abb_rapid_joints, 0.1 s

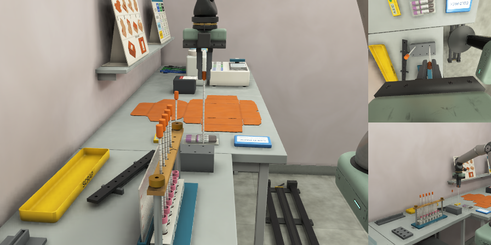R joints 23 13 11 100 -2 68 -102, 494 -115 261, 0 0 -100, -100 0 0, 11. Torso joints 533. Camera 451 895 442, 9 -95 -30, -100 -9 0
MoveAbsJ [23.3,12.9,10.5,99.6,-2.4,67.6,-101.9], vmax, fine, tool0;
g_MoveTo 10.8;
Set_torso [533.4];

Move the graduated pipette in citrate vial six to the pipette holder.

MoveAbsJ [23.3,13.5,10.4,100.6,-2.5,66.1,-102.0], vmax, fine, tool0;
g_MoveTo 8.3;
